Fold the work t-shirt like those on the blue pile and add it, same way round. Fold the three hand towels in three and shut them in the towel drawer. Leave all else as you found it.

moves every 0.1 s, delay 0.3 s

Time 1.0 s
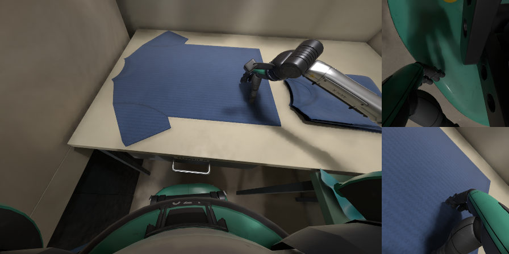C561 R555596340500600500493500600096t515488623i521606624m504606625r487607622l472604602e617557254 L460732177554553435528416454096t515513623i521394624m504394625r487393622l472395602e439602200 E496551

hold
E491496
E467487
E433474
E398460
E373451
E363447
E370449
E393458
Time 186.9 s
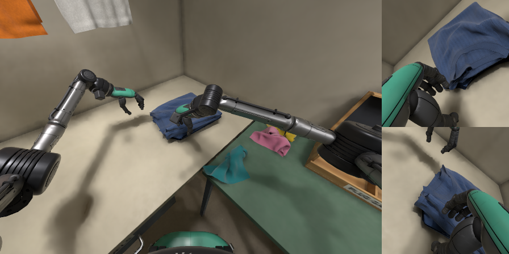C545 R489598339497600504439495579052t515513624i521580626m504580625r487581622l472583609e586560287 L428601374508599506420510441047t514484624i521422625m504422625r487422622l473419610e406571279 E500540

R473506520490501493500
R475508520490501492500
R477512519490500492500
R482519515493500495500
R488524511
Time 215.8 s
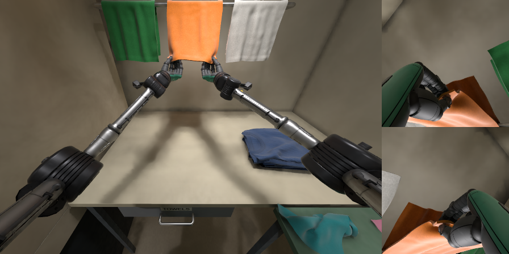C535 R522523411489428568470568567000t515544623i520557626m504555625r487550622l473553609e576558294 L474523413510428569471432433000t514455622i517442626m504446624r488449622l472448610e430567294 E500530

Ri491487494
hold
Ri494485493
Ri498483492
hold
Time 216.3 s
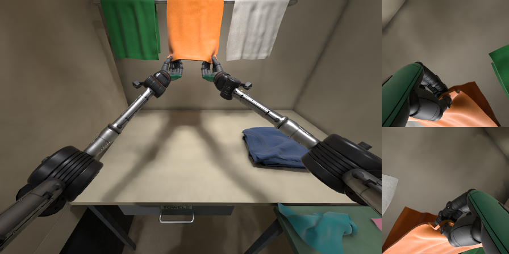C535 R522524411489428569470568567000t513546622i523553625m504557625r487550622l473552610e576558291 L474524413510428569471432433000t514455622i517442626m504446624r488449622l472447610e430567291 E500530

hold
Rm501489495
hold
hold
hold
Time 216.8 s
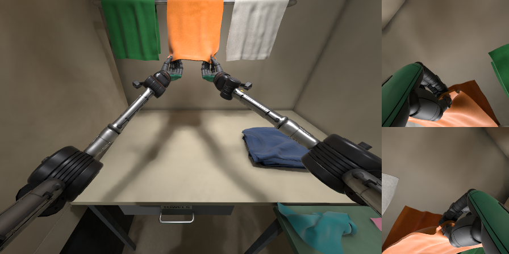C535 R522524411489428569470568567000t509546621i518554625m503560626r487549622l473552610e576558291 L474524413510428569471432433000t514455622i517442626m504446624r488449622l472448610e430567291 E500530

hold
hold
hold
hold
R500498494499500500500 L500498494499500500500
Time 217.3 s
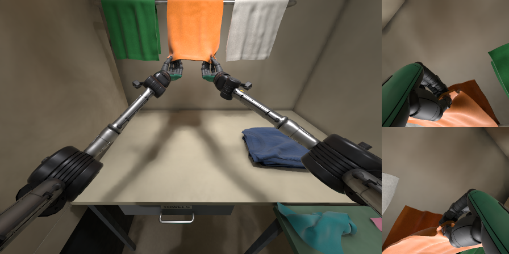C535 R522524411489428569470568567000t509546621i518554625m503560626r487549622l473552610e576558291 L474523413510428569471432433000t514455622i517442626m504446624r488449622l472448610e430567291 E500530

R500496488498499500500 L500497488498501500500
R501494481497499501500 L500495480496501499500
R500493477496499501500 L500493474496501499500
R500492474495499501500 L501492471495501499500
R500491474495499501500 L500493472495501499500
R501492474495499501500 L500493473495502499500
